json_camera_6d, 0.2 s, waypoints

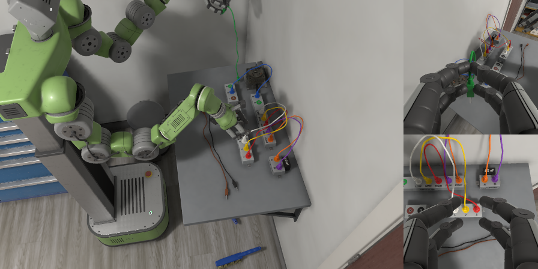R 152 -23 1256, 61 38 70, 14 81 -56, 25, tips 18 -21 147, 18 20 147, -18 20 147, -18 -20 147. L 92 -532 1410, 59 80 6, -75 58 -31, 0, tips 18 4 147, 18 -7 147, -18 -11 145, -18 11 145. Base. Camera 1246, -6 -56 -82
{"right": {"position": [0.152, -0.023, 1.256], "rotation": [0.779, -0.442, -0.445, 0.139, 0.814, -0.565], "gripper": 0.025, "thumb": [0.018, -0.021, 0.147], "index": [0.018, 0.020, 0.147], "middle": [-0.018, 0.020, 0.147], "ring": [-0.018, -0.020, 0.147]}, "left": {"position": [0.092, -0.532, 1.410], "rotation": [0.281, -0.142, -0.949, -0.755, 0.578, -0.310], "gripper": 0.000, "thumb": [0.018, 0.004, 0.147], "index": [0.018, -0.007, 0.147], "middle": [-0.018, -0.011, 0.145], "ring": [-0.018, 0.011, 0.145]}, "base": [0.000, 0.000, 0.000]}

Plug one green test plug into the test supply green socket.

{"right": {"position": [0.152, -0.023, 1.256], "rotation": [0.779, -0.441, -0.445, 0.139, 0.814, -0.564], "gripper": 0.025, "thumb": [0.018, -0.021, 0.147], "index": [0.018, 0.020, 0.147], "middle": [-0.018, 0.020, 0.147], "ring": [-0.018, -0.020, 0.147]}, "left": {"position": [0.088, -0.558, 1.372], "rotation": [0.240, -0.254, -0.937, -0.732, 0.586, -0.347], "gripper": 0.000, "thumb": [0.018, -0.022, 0.131], "index": [0.018, 0.028, 0.124], "middle": [-0.018, 0.019, 0.128], "ring": [-0.018, -0.019, 0.128]}, "base": [0.000, 0.000, 0.000]}
